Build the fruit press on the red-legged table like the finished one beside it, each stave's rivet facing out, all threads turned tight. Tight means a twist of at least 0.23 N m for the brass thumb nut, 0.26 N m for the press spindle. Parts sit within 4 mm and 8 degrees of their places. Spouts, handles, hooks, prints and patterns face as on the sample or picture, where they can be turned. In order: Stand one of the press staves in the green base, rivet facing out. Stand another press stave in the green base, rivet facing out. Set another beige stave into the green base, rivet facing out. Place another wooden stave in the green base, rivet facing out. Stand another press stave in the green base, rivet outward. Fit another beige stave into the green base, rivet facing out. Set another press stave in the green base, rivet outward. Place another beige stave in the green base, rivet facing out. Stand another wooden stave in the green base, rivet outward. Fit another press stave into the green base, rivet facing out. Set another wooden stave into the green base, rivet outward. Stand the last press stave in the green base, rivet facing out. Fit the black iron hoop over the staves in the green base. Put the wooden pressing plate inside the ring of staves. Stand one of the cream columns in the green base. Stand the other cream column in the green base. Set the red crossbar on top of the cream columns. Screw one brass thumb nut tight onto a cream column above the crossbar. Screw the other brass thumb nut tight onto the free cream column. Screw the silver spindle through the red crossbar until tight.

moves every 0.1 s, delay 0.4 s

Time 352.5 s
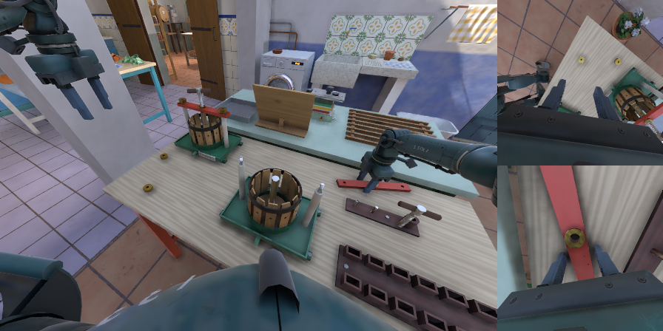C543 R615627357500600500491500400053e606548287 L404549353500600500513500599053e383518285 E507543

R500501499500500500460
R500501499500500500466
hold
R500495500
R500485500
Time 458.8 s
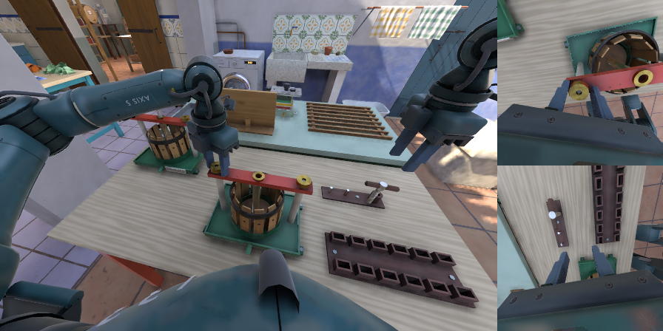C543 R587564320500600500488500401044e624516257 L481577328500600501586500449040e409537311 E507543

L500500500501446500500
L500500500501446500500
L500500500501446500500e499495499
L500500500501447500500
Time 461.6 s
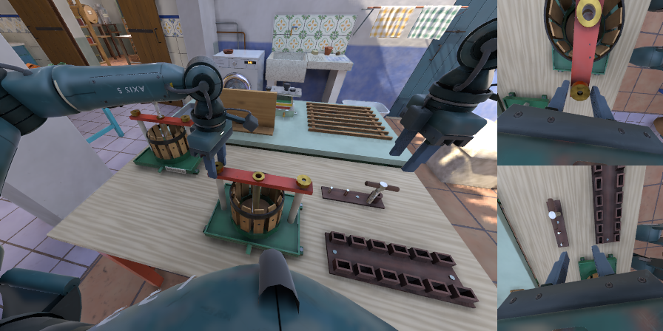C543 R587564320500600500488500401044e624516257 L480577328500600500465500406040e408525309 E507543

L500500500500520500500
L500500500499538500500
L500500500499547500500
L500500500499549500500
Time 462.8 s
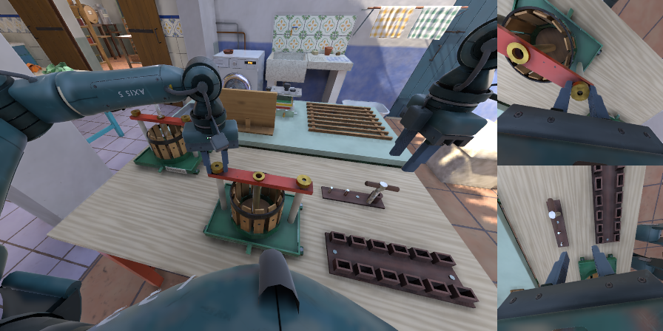C543 R587564320501600500488500401044e625516257 L480577328500600501401500486030e408529310 E507543

L502500501499541500500
L502500501499535500500
L502500500499531500500e503499501
L502500500499530500500
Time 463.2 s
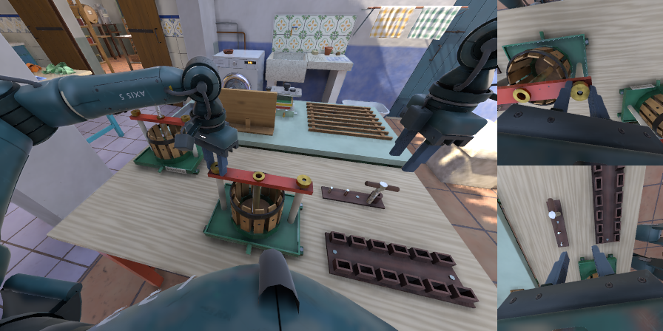C543 R587564320501600500488500401044e625516257 L480577328500600501416500555030e408531310 E507543

L502500500499531500500
L502500500499531500500
L503500500499531500500
L503500500498530500500
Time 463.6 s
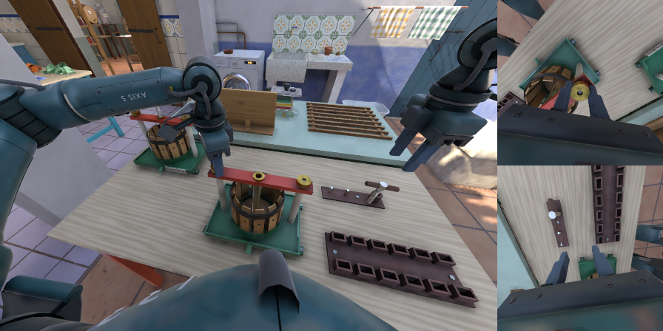C543 R587564320501600500488500401044e625516257 L480577328500600501465499593030e408532310 E507543

L503500500498530500500
L503500500498531500500
L502500499498531500500
L502500499498530500500
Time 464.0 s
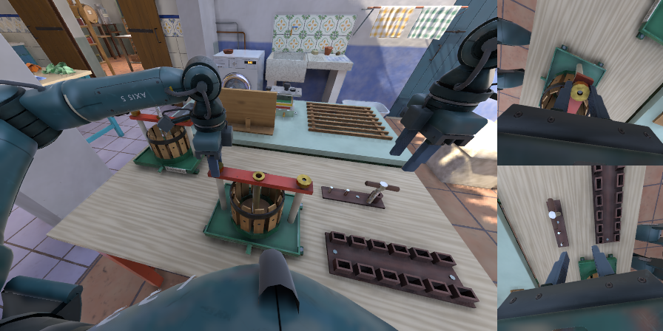C543 R587563320501600500488500401044e625516257 L480577328500600501509499600030e408533311 E507543

L502500499498530500500
L502500499498531500500
L502500499498531500500e503498501
L502500499497531501500
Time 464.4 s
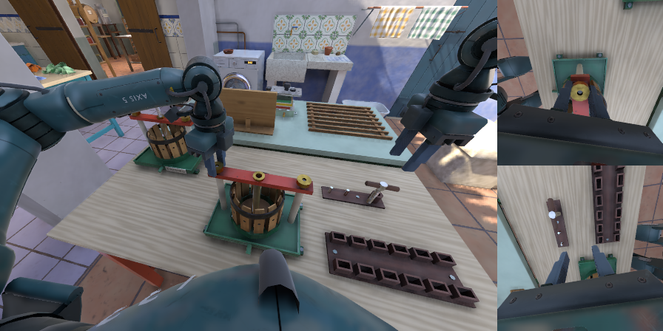C543 R587563320501600500488500401044e625516257 L480577328500600502551499586030e408534311 E507543

L502500499497530501500
L502500499498530501500
L502500499498531501500
L502500499498531501500
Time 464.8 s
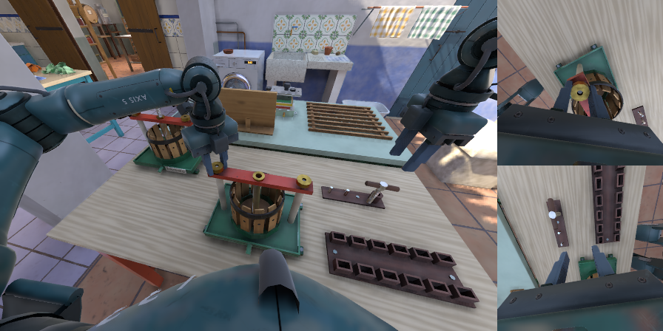C543 R587563320501600500488500401044e625516257 L480577328500600502580499560030e408535311 E507543

L502500499498531501500
L501500499499530501500
L500500500500493500500
hold
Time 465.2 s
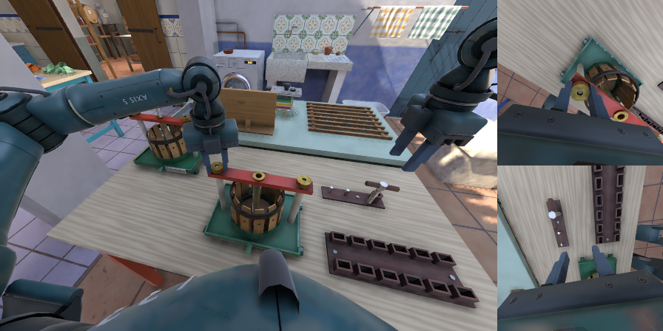C543 R587563320501600500488500401044e625516257 L480577328501600501599499514030e408535311 E507543

hold
hold
hold
L501500500500503500500
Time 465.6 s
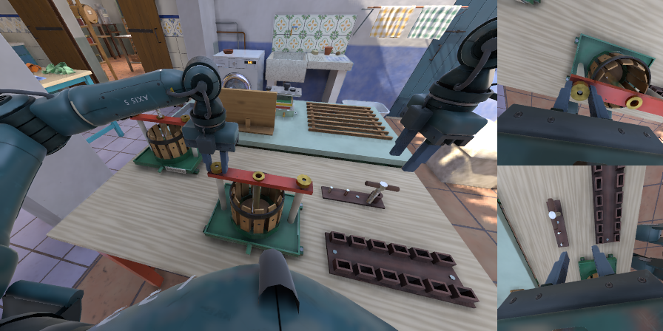C543 R587563320500600500488500401044e624516257 L480577328500600500599500490030e408536311 E507543

L501500500500507500500
hold
L500500500500505500500
hold
hold
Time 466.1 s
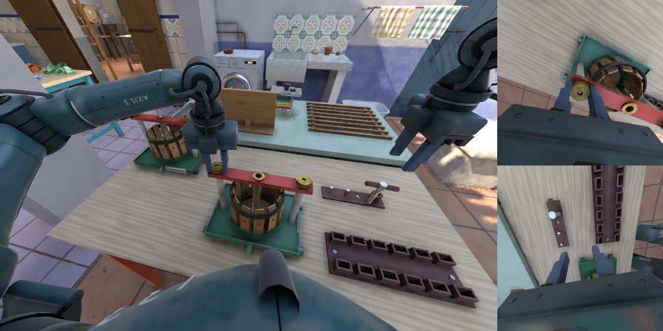C543 R587563320500600500488500401044e624516257 L480577328500600500600500497030e408536311 E507543

hold
L500500500500503500520
hold
hold
hold
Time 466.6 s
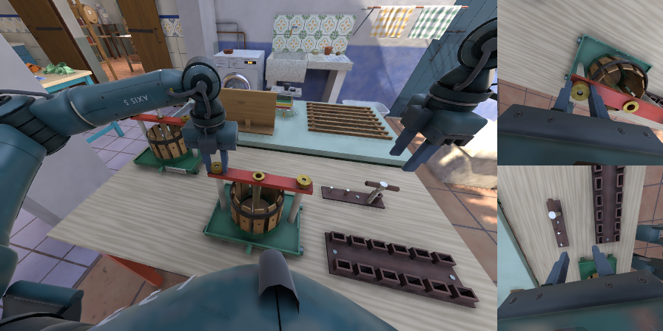C543 R587563320500600500488500401044e624516257 L480577328501600500600499493030e408536311 E507543

hold
hold
R504505503500502500500 L500494500
R510515509500504500500 L500484500
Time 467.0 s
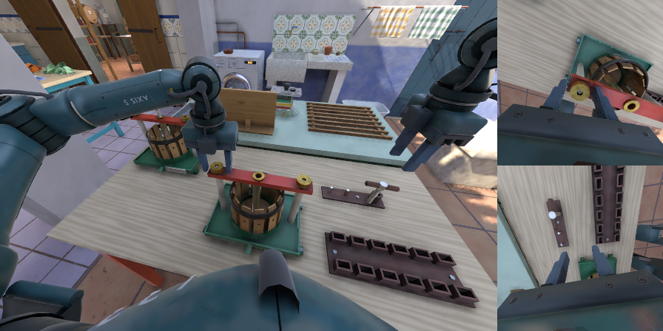C543 R587563320500600500488500401044e624516257 L480577328501600501600499491050e408536311 E507543

R518527515500508500503 L497480501500497500500
R524535520500513500500 L492484503500492500500e495488496
R527540523500517500500 L485489505500487500497e489486492
R528541523500518500500 L481492505500483500500e485490490
R526539521501516500500 L479493505500481500496e486497491
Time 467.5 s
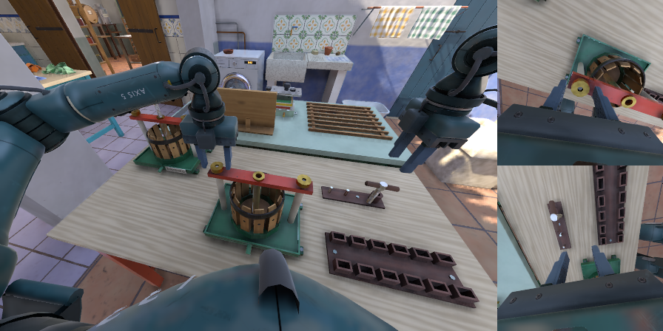C543 R589568322500600500484500401044e625517257 L480572328501600501600499491050e408535311 E507543

R522535519501513500500 L479494505500480501500e486498491
R516528514501509500500 L480495504500480501500
R509521508500505500500 L482496504500480500500
R504514504500503500500 L483496504500480500500
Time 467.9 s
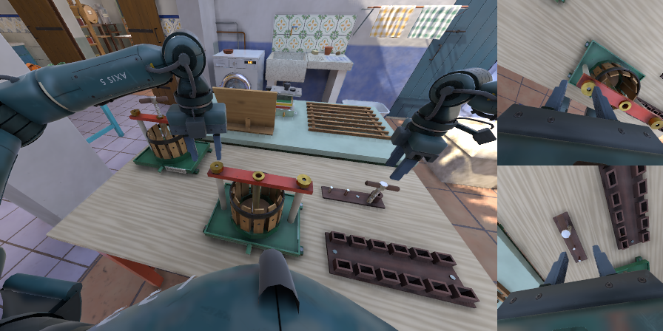C543 R601584332500600499460499408047e624522261 L474568330501600501599499511045e404530308 E507543

R501509502 L483495505501480500500
R500506500 L483495504501481500500
L483496504500481500500
L483497504500480501500
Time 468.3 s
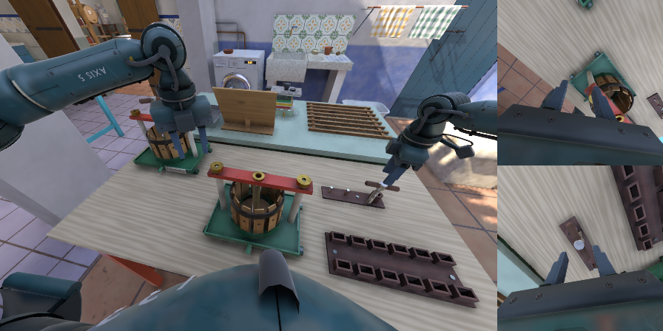C543 R607595337500600500450500414047e623527266 L465566332500600500592500540045e398530304 E507543

R500501500 L483496504500480501500
L483496504500480500500
R500500500 L483496505500480500500
L482496505500480500500
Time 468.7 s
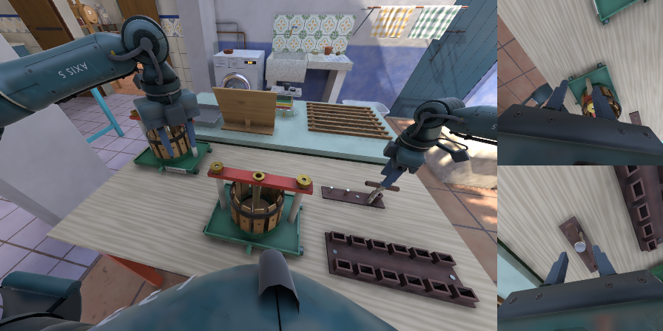C543 R607597337500600500449500414047e623528266 L459564334500600501579499562045e394530301 E507543

L481496505500480500500
L480496505500481500500
L480496505500481500500
L481497504500483501500
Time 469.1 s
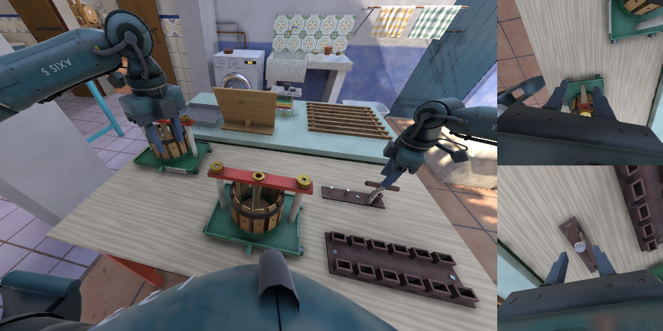C543 R607598337500600500449500414047e623528266 L451562336500600500554500584045e391530298 E507543

L482499504500486501500
L487501503500490500500
L492504502500494500500e495499494
L496506501
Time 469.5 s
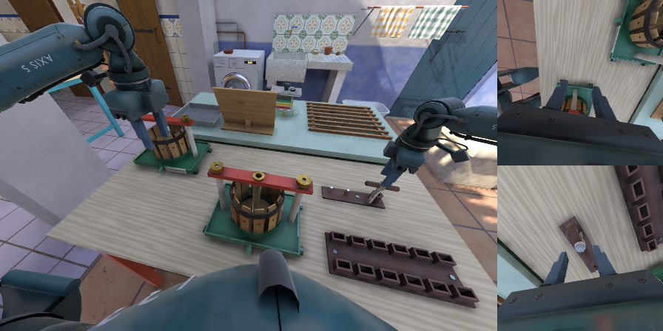C543 R607597337500600500449500414047e623528266 L443560338500600500528500596045e387530294 E507543

L499506501
L500505500
L500504500
hold
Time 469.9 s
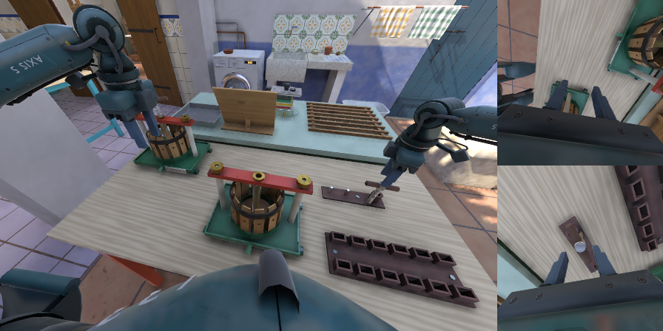C543 R607597337500600500449500414047e623528266 L438561339500600500515500599045e385530292 E507543

hold
hold
R502509498
R503518497500499500500
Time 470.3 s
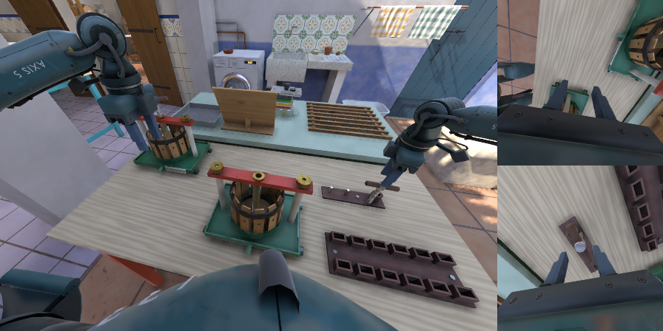C543 R607597337500600500449500414047e623528266 L437563339500600500515500599045e384530291 E507543

R503525497
R502524498
R501518499e499504503
R500509500e499499501
R499503500
